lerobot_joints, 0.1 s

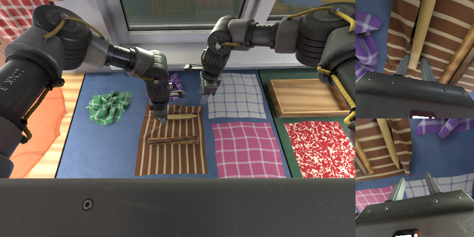R joints 83 13 -110 76 -64 4 62, 552 -108 858, -5 10 -99, 100 4 -5, 51. L joints 83 3 -124 85 -55 -4 85, 485 64 800, 0 -1 -100, -100 -4 0, 32. Torso joints 798. Base. Head 0 62. Camera 115 -1 1475, 47 0 -88, 0 -100 0
{"right_j1.pos": 83.5, "right_j2.pos": 12.7, "right_j3.pos": -109.8, "right_j4.pos": 75.9, "right_j5.pos": -63.9, "right_j6.pos": 4.3, "right_j7.pos": 62.0, "right_grip.pos": 47, "left_j1.pos": 83.1, "left_j2.pos": 2.6, "left_j3.pos": -124.4, "left_j4.pos": 84.7, "left_j5.pos": -54.6, "left_j6.pos": -3.8, "left_j7.pos": 85.4, "left_grip.pos": 29, "t1.pos": 798.3, "forward.pos": 0.0, "left.pos": 0.0, "turn_left.pos": 0.0, "pan.pos": -0.1, "tilt.pos": 61.9}

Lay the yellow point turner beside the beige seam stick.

{"right_j1.pos": 83.4, "right_j2.pos": 12.7, "right_j3.pos": -109.9, "right_j4.pos": 75.7, "right_j5.pos": -63.9, "right_j6.pos": 4.3, "right_j7.pos": 61.9, "right_grip.pos": 46, "left_j1.pos": 81.7, "left_j2.pos": 3.0, "left_j3.pos": -122.8, "left_j4.pos": 83.7, "left_j5.pos": -55.9, "left_j6.pos": -4.8, "left_j7.pos": 84.2, "left_grip.pos": 29, "t1.pos": 799.3, "forward.pos": 0.0, "left.pos": 0.0, "turn_left.pos": 0.0, "pan.pos": -0.2, "tilt.pos": 62.0}
